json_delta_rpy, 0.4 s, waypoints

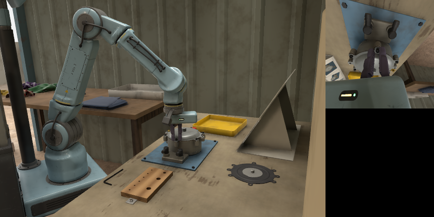R 379 -270 85, 1 0 -100, -82 58 0, 12. Base. Camera -103 -985 405, 51 83 -24, 85 -53 -4

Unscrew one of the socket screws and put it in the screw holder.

{"arm": {"position": {"x": 4.6, "y": 5.0, "z": -1.8}, "rotation": {"roll": 0.0, "pitch": 0.0, "yaw": -20.5}}, "base": {"forward": 0.1, "left": 0.1, "turn_left": 0.0}}
